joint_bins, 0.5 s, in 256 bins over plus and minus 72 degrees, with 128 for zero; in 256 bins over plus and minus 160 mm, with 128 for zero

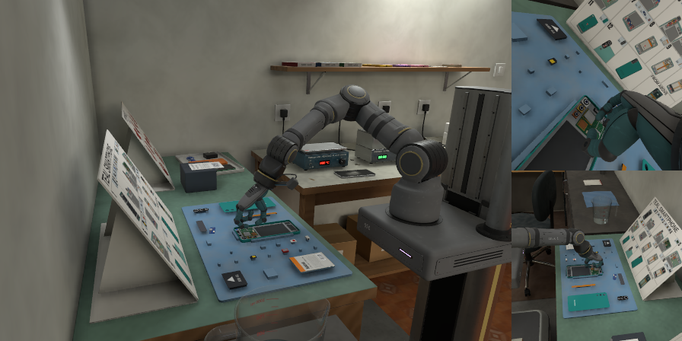R joints 73 58 77 110 -83 43 41, 514 -77 24, -12 0 -99, 99 0 -12, 8, tips 14 24 90, 15 54 91, 6 36 62. Torso joints 528. Base. Camera 804 749 452, -32 -90 -30, -94 33 1

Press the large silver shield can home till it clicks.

133 153 139 117 145 132 53 4 128 131 128 128 122 128 128 128 129 128 128 128 128
